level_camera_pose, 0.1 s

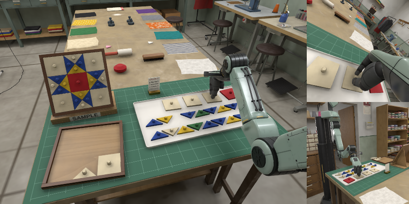R 296 552 753, 0 100 0, 8 0 100, 2, tips 20 39 148, 22 69 150, 8 52 89, -13 49 79. Base. Camera 583, 0 63 78, 100 0 0
R574638438500600500508500600002t500500500i500500500m500500500r500500500 B500500500

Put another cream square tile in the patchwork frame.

R574635438500600500508500600000t500510497i501492497m500500496r500500496
